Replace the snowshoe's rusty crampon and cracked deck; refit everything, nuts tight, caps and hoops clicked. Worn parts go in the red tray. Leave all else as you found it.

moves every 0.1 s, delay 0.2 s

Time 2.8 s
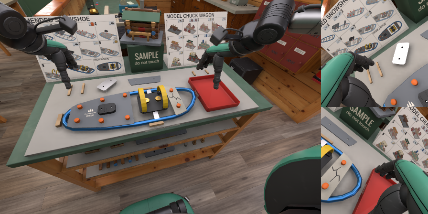C549 R540568346500600500472500596096t515488623i521606624m504606625r487607622l472604602e612506268 L422568342500600501527500404096t515512623i521394624m504394625r487393622l472396602e391564255 E484542

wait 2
R502500499499499500500
R504501497499498500500e506512498
R505503495498496501500e510523497
R504505493497494502500e510529498
R501507491496491502500e510538500
R495507489495487502500e509545503
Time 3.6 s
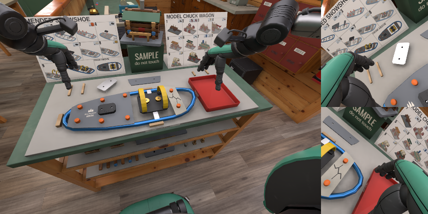C549 R542569344499600498467502595096t515488623i521606624m504606625r487607622l472604602e616514267 L422568342500600500527500404096t515512623i521394624m504394625r487393622l472396602e391564255 E484542

R487508486495482502500e504548508
R478508483495478503500e499551513 Le501501501
R469507480496473503500e492553519
R461502479499469503500e484551525
R457499477500466503500e478546529
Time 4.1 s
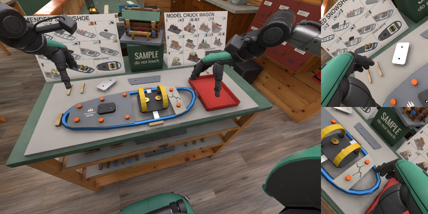C549 R534572336497599489438506578096t515488623i521606624m504606625r487607622l472604602e616539271 L422568342500600501527500404096t515512623i521394624m504394625r487393622l472396602e391564255 E484542

R455495476502465503500e473538531
R456492476504465502500e471530531
R460490476506467502500e470522529
R466489478506470501500e471516526
R473490481505475501500e475510522
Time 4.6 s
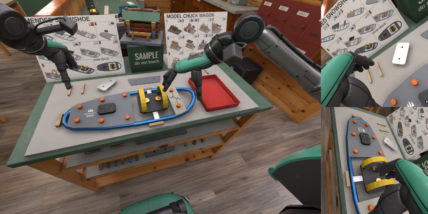C549 R513570325499600493404501528096t515488623i521606624m504606625r487607622l472604602e603557287 L422568342500600500527500404096t515512623i521394624m504394625r487393622l472396602e391564255 E484542

R480493486504482501500
R488496491503489500500
R495497496
hold
hold
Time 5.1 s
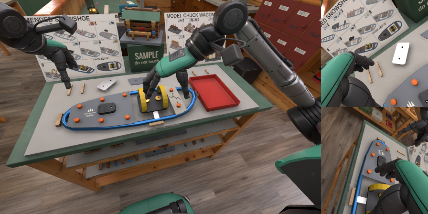C549 R503567319500600500400500500096t515488623i521606624m504606625r487607622l472604602e594560294 L422568342500600501527500404096t515512623i521394624m504394625r487393622l472396602e391564255 E484542

B501500500
B506498500
B514494499
R500501502 B522491498
B529489497
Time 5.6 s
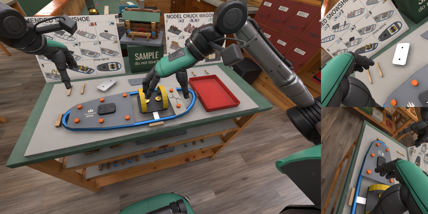C549 R504567319500600501400500500096t515488623i521606624m504606625r487607622l472604602e595560296 L422567342501600501527501404096t515512623i521394624m504394625r487393622l472396602e391564257 E484542

B533487497
B535486497
B535486498
B534487498
B529488498
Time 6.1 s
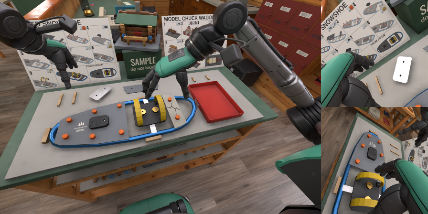C549 R503567319500600500400500500096t515488623i521606624m504606625r487607622l472604602e594560294 L422568342500600501527500404096t515512623i521394624m504394625r487393622l472396602e391564255 E484542

B522491498
B514494499
L500497496
hold
hold
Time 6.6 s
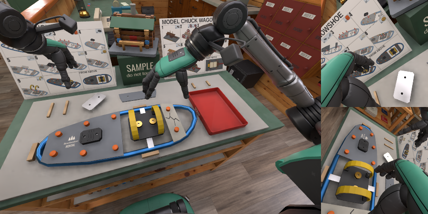C549 R503567318500600500400500500096t515488623i521606624m504606625r487607622l472604602e594560294 L422568342500600500527500404096t515512623i521394624m504394625r487393622l472396602e391564255 E484542

hold
hold
E503500
E518502
E539504
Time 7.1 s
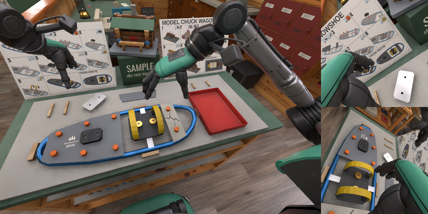C549 R504567318500600500400500500096t515488623i521606624m504606625r487607622l472604602e594560294 L423568342500600500527500404096t515512623i521394624m504394625r487393622l472396602e391564255 E484542

E553505
E547505
hold
hold
hold
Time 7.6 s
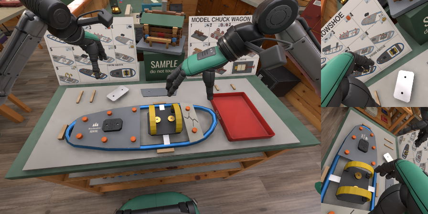C551 R521566315500600500402500520096t515488623i521606624m504606625r487607622l472604602e605559273 L446567355501600500507500400096t515512623i521394624m504394625r487393622l472396602e398563276 E496543

hold
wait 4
Ri501500500r500489501l500498501
Ri502500500m501500500r500458494l502476507
Ri502500500m502500500r502437467l506446496
Rm502500500r503450448l507439468
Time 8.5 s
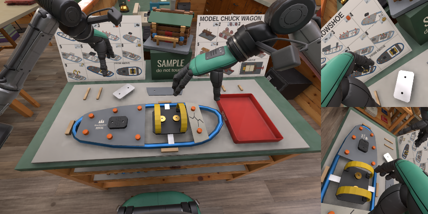C551 R522566315500600500402500522096t515488623i522605624m504606625r487590622l472597606e606559272 L448567355501600500506500400096t515512623i521394624m504394625r487393622l472396602e399563278 E497543

Rl505462455
Rl501489465
Rl500500486
Ri501498501r500500495l500501494
R496509502500495500500t500506501i500491501m500494500 L496503493499507500500
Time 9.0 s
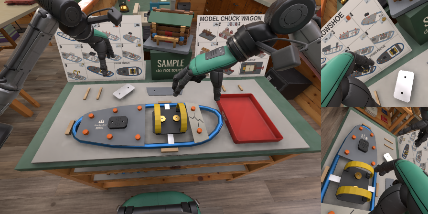C551 R522566315500600500402500522096t515488623i523606624m506606625r490540571l478538563e606559272 L448567355501600500506500400096t515512623i521394624m504394625r487393622l472396602e399563278 E497543

R490523506500488500500t500511501i500486501m500488500 L491509483497517500500
R484534509500482500500t500511501i500488500m500488500 L485514475495526500500
R483536509500481500500t500512500i500490500m500488500 L482517471494531501500
R487527507500485501500t500513500i500489500m500488500 L481517468495533501500
R494513503t500513500i500489500m500488500 L482517467495533502500
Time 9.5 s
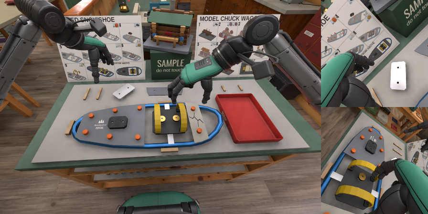C551 R517578318500600500400500500075t515501624i523590626m506593625r490540566l478539560e600565275 L443572346499600495474495404096t515512623i521394624m504394625r487393622l472396602e391565269 E497543

Rt500513500i500489500m500488500 L483517467495533503500
R501500499501500500500t500511500i500488500m500488500 L483517467495533503500
Rt500510500i500495500m500488500 L483518467495533504500
Rt500508500i500494500m500495500 L482518467495533504500
Rt500502500m500496500 L482518467496534505500
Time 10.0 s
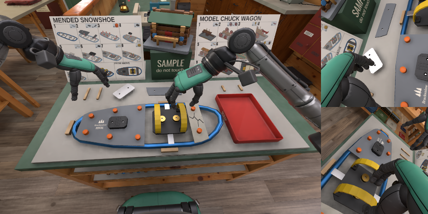C551 R516582319500600500400500494038t515520624i523572626m506573625r490540566l478539560e599567276 L434581330488599491426485435096t515512623i521394624m504394625r487393622l472396602e381564255 E497543

R500499500i500499500m500499500 L483518467497534505500
Rt500506499i500496499m500495499r500501499l500500499 L484517467497532505500
Rt500502500i500499500m500499500r500501500 L485516469498529505500
Rt500505499i500497499m500498499r500500499 L489511478498521504500
Rt500498500i500501500m500502500r500500501l501500500 L494505490499510502500
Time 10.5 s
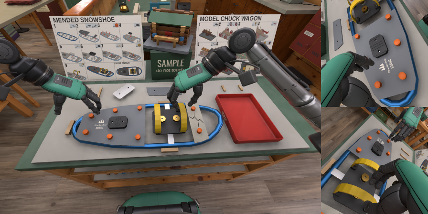C551 R516581319500600500400500494027t515526624i523568625m506568625r490540566l478539559e599567276 L425590313475597497404475485096t515512623i521394624m504394625r487393622l472396602e375561245 E497543

hold
Rt500498501 L500500500
Ri500501500
R501503499 L501507500
R503509498500501499500 L502518500
R504514498 L503525499
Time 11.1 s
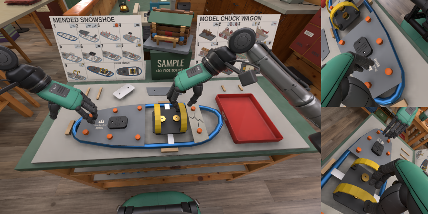C551 R516581319500600500400500494030t515524625i523569625m506569625r490540567l479539559e599567275 L423592311473596499404473494096t515512623i521394624m504394625r487393622l472396602e375560243 E497543

R503515498 L502525499
R501510499 L502521500
L500519500499500500500
R499501501 L497519499
Lm499493502
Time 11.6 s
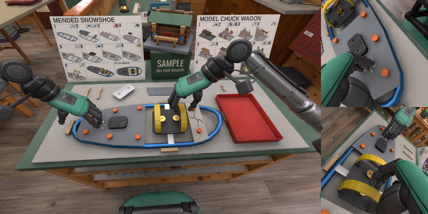C551 R517587319500600500400500495030t515524625i523569625m506569625r490540567l479539559e600568274 L425600312475597500403475494096t515512623i521394624m505398624r487393622l472396602e375563242 E497543

L496517499m499492503
Lm498491503
Lm498490503
L496516499i500498499m498488502
Lm497487502
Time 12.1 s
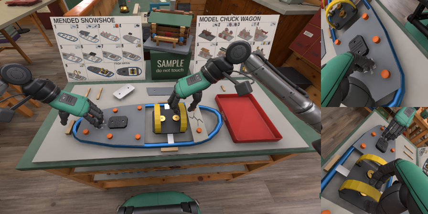C551 R517587319500600500400500495030t515524625i523569625m506569625r490540567l479539559e600568274 L425601312479598500402479494096t515512623i521395625m505400624r487393622l472396602e374563241 E497543

R498500504 Lm497485502
R498500505 Li500497499m497484502
R498501504 Li500496499
Li500497499m496483500
Lm496482500
